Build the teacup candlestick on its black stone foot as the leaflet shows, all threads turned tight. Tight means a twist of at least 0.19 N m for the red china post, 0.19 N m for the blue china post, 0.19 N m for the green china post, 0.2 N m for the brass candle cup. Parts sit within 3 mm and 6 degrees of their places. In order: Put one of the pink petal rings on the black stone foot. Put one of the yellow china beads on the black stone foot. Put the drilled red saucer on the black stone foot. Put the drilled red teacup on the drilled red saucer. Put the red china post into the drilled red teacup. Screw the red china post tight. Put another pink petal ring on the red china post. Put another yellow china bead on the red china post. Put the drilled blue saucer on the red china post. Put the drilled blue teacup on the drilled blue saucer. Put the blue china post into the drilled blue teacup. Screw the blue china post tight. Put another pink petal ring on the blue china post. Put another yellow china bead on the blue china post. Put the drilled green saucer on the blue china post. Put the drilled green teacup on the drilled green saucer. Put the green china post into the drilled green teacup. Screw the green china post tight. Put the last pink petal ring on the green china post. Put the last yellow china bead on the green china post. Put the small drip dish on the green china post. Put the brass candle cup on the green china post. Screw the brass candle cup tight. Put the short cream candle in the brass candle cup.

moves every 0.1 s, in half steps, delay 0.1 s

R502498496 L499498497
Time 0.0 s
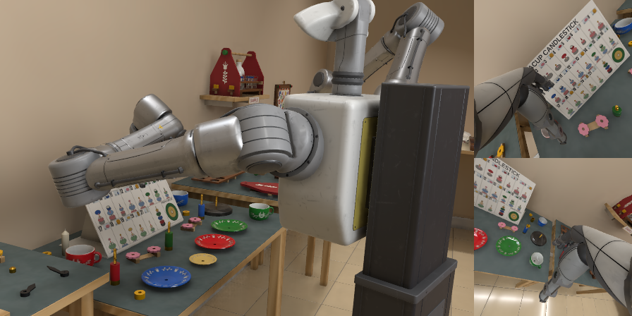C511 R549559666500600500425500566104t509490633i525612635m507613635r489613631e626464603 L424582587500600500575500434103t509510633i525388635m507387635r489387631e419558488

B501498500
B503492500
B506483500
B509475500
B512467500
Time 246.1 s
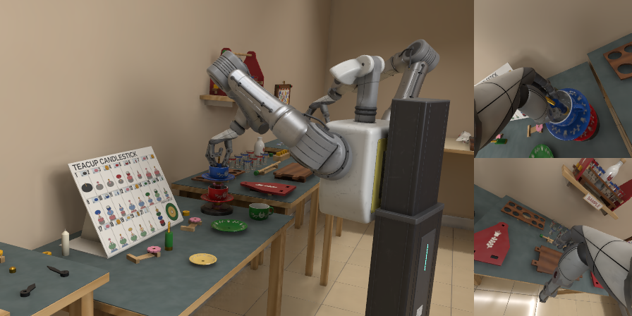C511 R589559778500600500424500565104t509490633i525612635m507613635r489613631e669482706 L485593714500600500598500479015t516465634i526432635m506434635r489456567e489503632

L500504500501606498500t503469487r500499497e431520420
L502502501501606498500t503469487i497517494r500499497
L502504501502604496500t503469487r500499497e452522435
L503504499502596496500t503469487r500499497
L503504499501586498500t503469487
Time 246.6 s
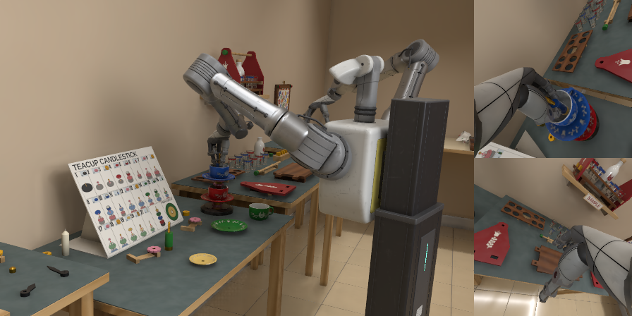C511 R589559778500600500424500565104t509490633i525612635m507613635r489613631e669482706 L484593714500600499539500408015t516465634i525432635m506434635r489455562e474506612

L503504499501576498500t502469487r500499498
L502504501501568498500t502469487r500499499e493516501
L504504502501564498500t502469487e462570494
L504504500499564497500t502469487r500499500e443618493
L503504499499576497500t502469487m500513494e447644507
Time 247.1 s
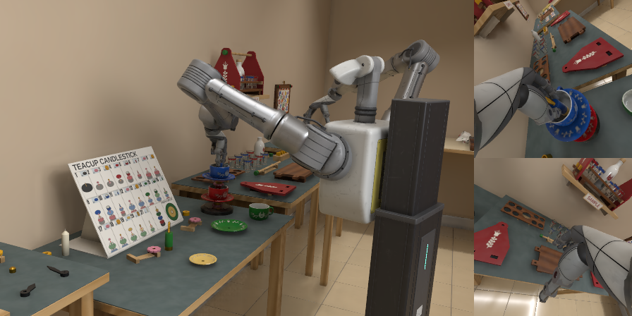C511 R590559778500600500424500565104t509490633i525612635m507613635r489613631e669482706 L485593714499600500474500403015t516465634i525433635m506434635r489454560e469511607

L501504498497592496500t502469487
L504504497497602496500t502469487i498516494
L507502499497606496500t502469487
L508502497497608496500t502469487e548554603
L508504497497608496500t502469487
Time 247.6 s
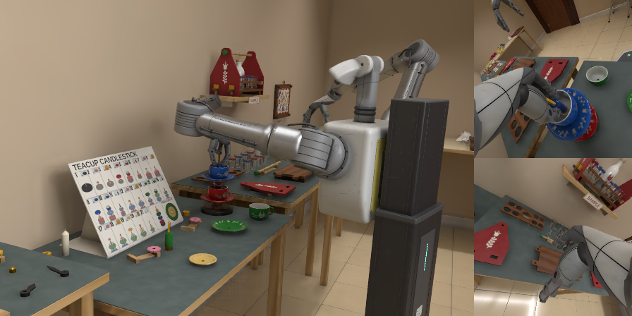C511 R589559778500600500424500565104t509490633i525612635m507613635r489613631e669482706 L484593714499600500410499457015t516466634i526433635m506435635r489453560e465539617

L508504497496608498500t502469487e588512622
L507502495496604498500t501469487
L507502495496572498500t501469487
L507502495496532498500t501469487
Lt501469487m500512495
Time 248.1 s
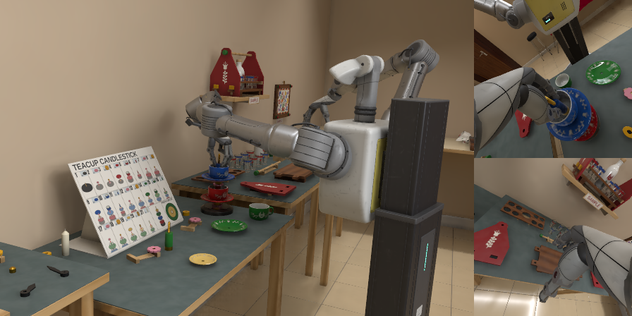C511 R590560778500600500424500565104t509490633i525612635m507613635r489613631e669482705 L484593714500600500406500535015t516466634i526433635m506435634r489453560e483543643

Lt501469487
Lt501473490i498514496m500510496
L505500494t500488496i499506498m499505498
L505498494498498499500t500501500i499500500m499500500
L505498494498488499500i499499500
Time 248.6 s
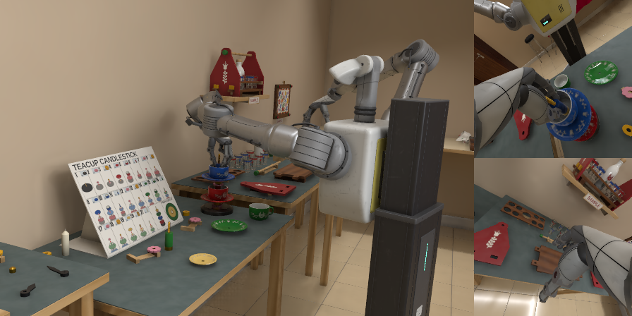C511 R589559778500600500424500565104t509490633i525612635m507613635r489613631e669482705 L484593714500600500407500536016t516467634i526433635m506434635r489453560e484543644

L505498494498476499500i500499500m500499500
L503498495500448500500t500499500i500498500m500498500e457494453
L500498496501416498500t500500499i500497500m500497500
L501498494501398498500t500502499i500496500m500495500r500501502e425486396
L501498494501392498500m501495500r500502506
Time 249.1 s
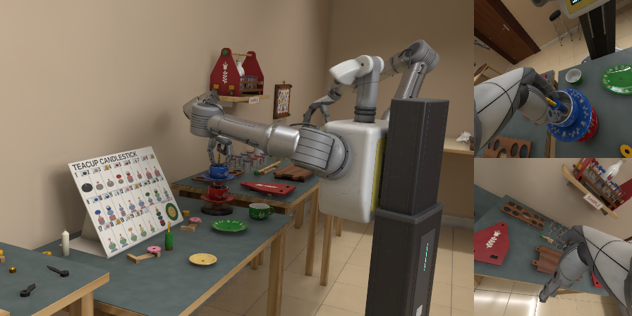C511 R589559778500600500424500565104t509490633i525612635m507613635r489613631e669482705 L485593714499600499400499491023t515470634i526430635m506432635r489453560e474541634

L503496495504392497500t500502500i500498500r500503507e449456398
L502496496504394497500r500502507
L502496496504400497500t500500501r500501505
L501498498503408499500e510410458
L499498497503414499500t500499500r500500502
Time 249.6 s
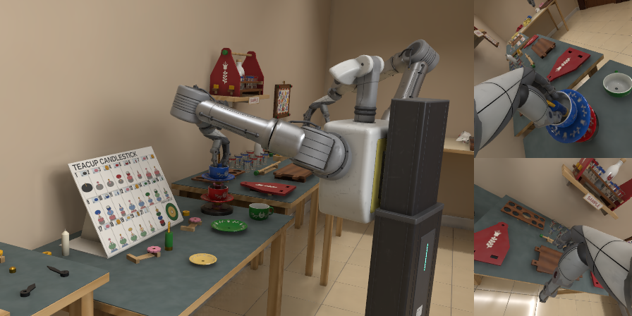C511 R590559778500600500424500565104t509490633i525612635m507613635r489613631e669482705 L485593714500600499448499415028t515472634i526427635m507427635r489456570e463528610

L499498497503422499500
L503498495503430499500e522450500
L503500495501428498500e495508497
L497500496500412500500e486536509
L496498500502400501500
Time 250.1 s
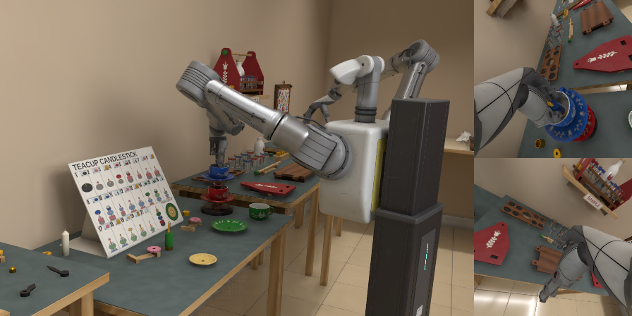C511 R590559778500600500424500565104t509490633i525612635m507613635r489613631e669482706 L485593714501600499515499401028t515472634i526427635m507427635r489456571e468512607

L500496500504394502500e525498556
L503496499501394503500
L503496499499394502500e555484586
L501498498499394502500
L499498497499394502500e564496589
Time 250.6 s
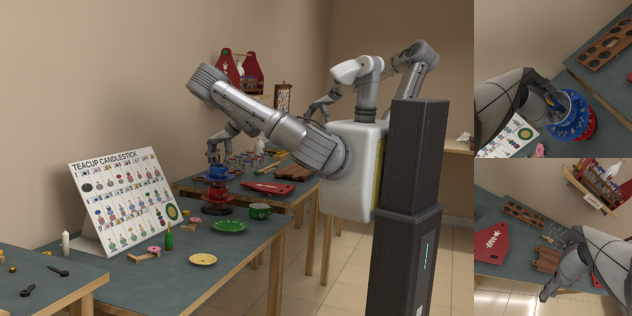C511 R590559778500600500424500565104t509490633i525612635m507613635r489613631e669482705 L485593714501600501589500455028t515472634i526427635m507427635r489456571e475512620

L500500496497392501500
L502498496497392501500e576504588
L504498497497394501500
L504498497497394501500e575520577
L503500495496406498500e580512568
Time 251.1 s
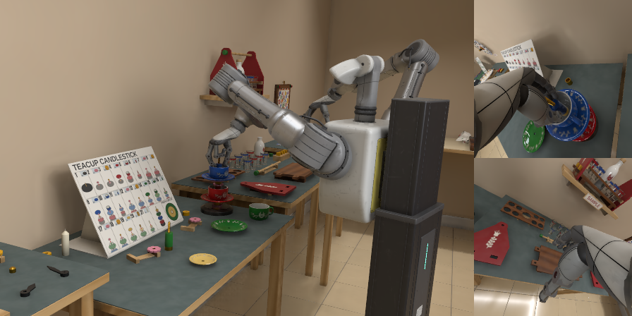C511 R590559778500600500424500565104t509490633i525612635m507613635r489613631e669481705 L485593714500600501588500548028t515472634i526427635m507427635r489456571e491513641

L504496497498446499500
hold
L502498496500498500500
hold
hold
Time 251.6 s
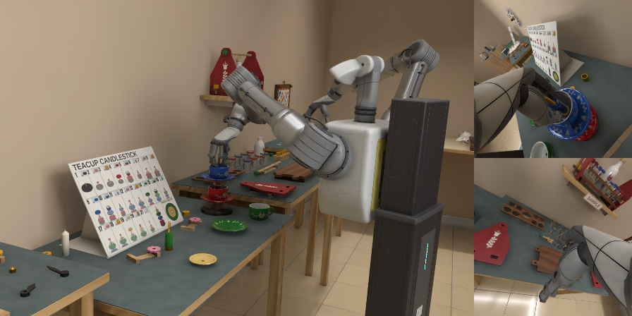C511 R589559778500600500424500565104t509490633i525612635m507613635r489613631e669481705 L485593714500600501566500575028t515472634i526427635m507427635r489456571e501514649

hold
L502496496e511498505
L500494496500502500500t501496500i500504500m500503500e515492506
L500494496500508500500t501493500i500507500m500507500e514488503
L500496496500520500500t502490500i500507500m500510500e506484496
